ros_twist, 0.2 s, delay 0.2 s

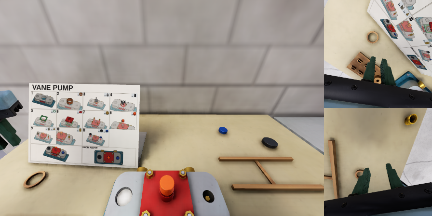R 279 -467 83, 0 1 -100, -92 -39 -1, 38. L 441 386 186, 1 0 -100, 50 -87 0, 14. Base. Camera 236 0 407, 86 0 -51, 0 -100 0

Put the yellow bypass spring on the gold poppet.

right_twist: {linear: {x: -0.112, y: -0.182, z: -0.040}, angular: {x: -0.01, y: 0.00, z: -0.25}}
right_gripper: {position: 0.038}
left_twist: {linear: {x: 0.000, y: 0.000, z: 0.000}, angular: {x: 0.00, y: 0.00, z: 0.00}}
left_gripper: {position: 0.014}
cmd_vel: {linear: {x: 0.000, y: 0.000}, angular: {z: 0.00}}
